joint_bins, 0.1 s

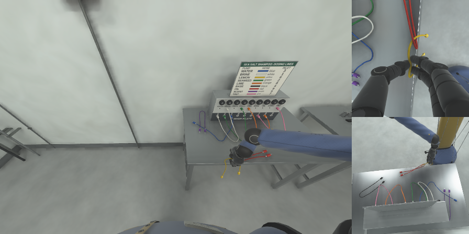R joints 66 68 -100 126 -65 -46 -38, 552 -429 934, 30 -17 -94, -95 -1 -31, 0, tips 0 -10 177, 15 8 179, -15 10 178. Torso joints 928. Base. Camera 138 -11 1749, 73 -1 -68, -1 -100 -1

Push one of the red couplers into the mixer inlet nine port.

130 128 129 131 123 130 132 0 128 129 128 128 127 128 128 128 128 128 128 128 128
